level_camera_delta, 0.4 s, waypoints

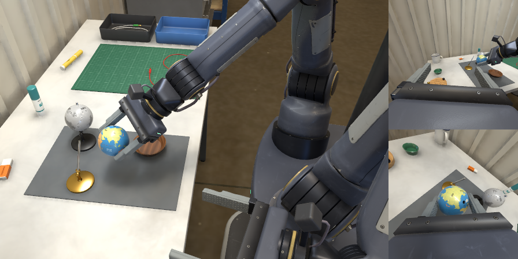R -184 545 540, -76 61 -24, -53 -35 77, 69. L 4 431 261, -93 7 37, 38 13 92, 110. Camera 646, 0 68 73, 100 0 0

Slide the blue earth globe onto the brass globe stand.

R477482517512509506491 L500500500500500500500
